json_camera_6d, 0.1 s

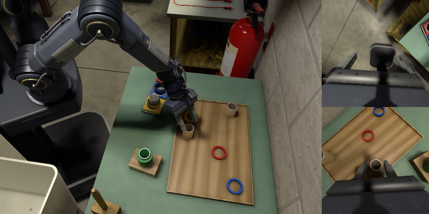R 104 61 927, 35 81 47, -73 55 -40, 50. L -224 -462 1127, 0 60 80, 43 72 -54, 110. Base. Camera 870, -1 -60 -80
{"right": {"position": [0.104, 0.061, 0.927], "rotation": [0.586, 0.206, -0.784, -0.733, 0.547, -0.404], "gripper": 0.050}, "left": {"position": [-0.224, -0.462, 1.127], "rotation": [0.901, -0.350, 0.256, 0.433, 0.722, -0.540], "gripper": 0.110}, "base": [0.000, 0.000, 0.000]}

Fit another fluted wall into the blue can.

{"right": {"position": [0.103, 0.066, 0.934], "rotation": [0.586, 0.206, -0.784, -0.733, 0.547, -0.404], "gripper": 0.049}, "left": {"position": [-0.223, -0.462, 1.127], "rotation": [0.901, -0.350, 0.255, 0.433, 0.721, -0.540], "gripper": 0.110}, "base": [0.000, 0.000, 0.001]}
